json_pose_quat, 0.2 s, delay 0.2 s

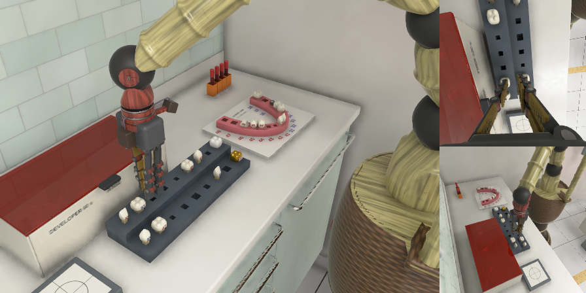R 538 352 126, 0 -1 -100, -99 12 0, 24. Camera 30 828 710, 45 -68 -58, -83 -56 0
{"arm": {"position": [0.538, 0.352, 0.126], "rotation": [0.003, 0.664, -0.748, 0.003], "gripper": 0.024}}

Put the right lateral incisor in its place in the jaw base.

{"arm": {"position": [0.558, 0.412, 0.116], "rotation": [-0.001, 0.699, -0.715, 0.001]}}
